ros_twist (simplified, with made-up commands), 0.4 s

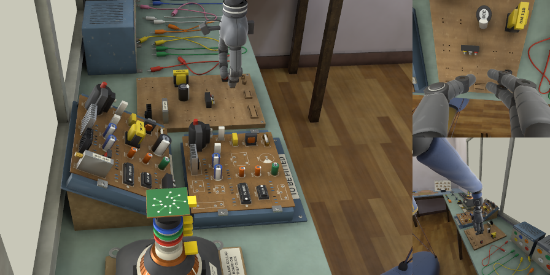R 728 -225 838, -1 1 -100, 28 -96 -1, 23, tips 0 -23 176, 15 22 178, -15 22 178. Base. Camera 624 946 1591, 11 -76 -64, -99 -16 3

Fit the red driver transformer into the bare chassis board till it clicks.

twist: {linear: {x: 0.052, y: -0.153, z: -0.035}, angular: {x: 0.00, y: 0.00, z: 0.00}}
gripper: {position: 0.023}
thumb: {thumb_x: 0.000, thumb_y: 0.000, thumb_z: 0.000}
index: {index_x: 0.000, index_y: 0.000, index_z: 0.000}
middle: {middle_x: 0.000, middle_y: 0.000, middle_z: 0.000}
cmd_vel: {linear: {x: 0.000, y: 0.000}, angular: {z: 0.000}}
